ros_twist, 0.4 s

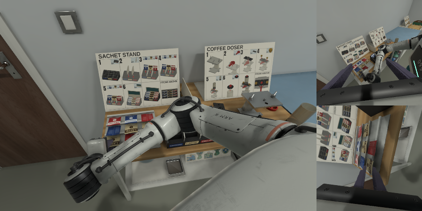R 495 -42 54, 68 -30 -67, -61 27 -74, 22. L 333 83 463, 34 -78 -53, -90 -43 7, 128. Base. Camera 139 -44 570, 60 -39 -70, -54 -84 0

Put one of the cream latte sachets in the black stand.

right_twist: {linear: {x: 0.009, y: -0.006, z: -0.048}, angular: {x: 0.02, y: -0.01, z: 0.00}}
right_gripper: {position: 0.022}
left_twist: {linear: {x: 0.000, y: 0.000, z: 0.000}, angular: {x: 0.00, y: 0.00, z: 0.00}}
left_gripper: {position: 0.128}
cmd_vel: {linear: {x: 0.000, y: 0.000}, angular: {z: 0.000}}
